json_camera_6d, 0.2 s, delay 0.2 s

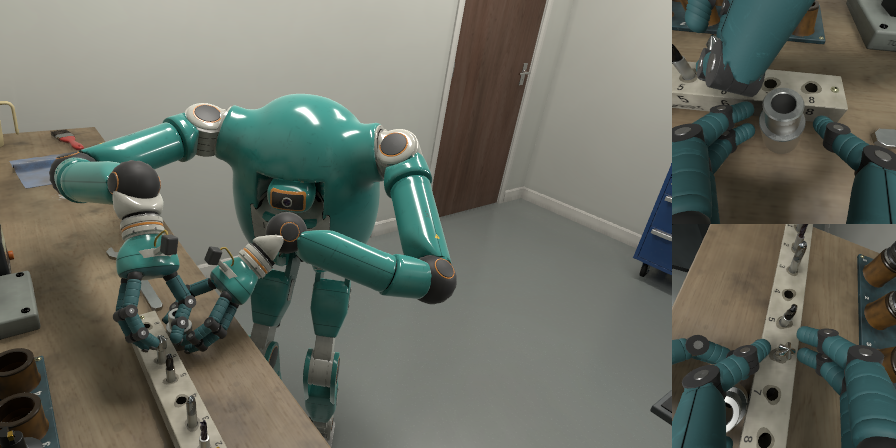R -250 161 682, 25 95 -19, -66 2 -76, 24, tips 0 -21 145, 12 20 147, -12 20 147. L -253 170 770, -71 66 -24, -61 -40 69, 56, tips 0 37 146, 12 -36 146, -12 -36 146. Camera 539, 8 -89 -44
{"right": {"position": [-0.250, 0.161, 0.682], "rotation": [0.713, -0.315, -0.626, -0.655, 0.017, -0.755], "gripper": 0.024, "thumb": [0.000, -0.021, 0.145], "index": [0.012, 0.020, 0.147], "middle": [-0.012, 0.020, 0.147]}, "left": {"position": [-0.253, 0.170, 0.770], "rotation": [-0.358, -0.638, -0.682, -0.606, -0.397, 0.690], "gripper": 0.056, "thumb": [0.000, 0.037, 0.146], "index": [0.012, -0.036, 0.146], "middle": [-0.012, -0.036, 0.146]}}

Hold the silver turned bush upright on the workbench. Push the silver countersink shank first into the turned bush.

{"right": {"position": [-0.250, 0.160, 0.682], "rotation": [0.713, -0.316, -0.626, -0.655, 0.017, -0.755], "gripper": 0.014, "thumb": [0.000, -0.016, 0.145], "index": [0.012, 0.015, 0.147], "middle": [-0.012, 0.015, 0.147]}, "left": {"position": [-0.252, 0.170, 0.770], "rotation": [-0.358, -0.638, -0.682, -0.606, -0.397, 0.689], "gripper": 0.032, "thumb": [0.000, 0.024, 0.146], "index": [0.012, -0.023, 0.146], "middle": [-0.012, -0.023, 0.146]}}
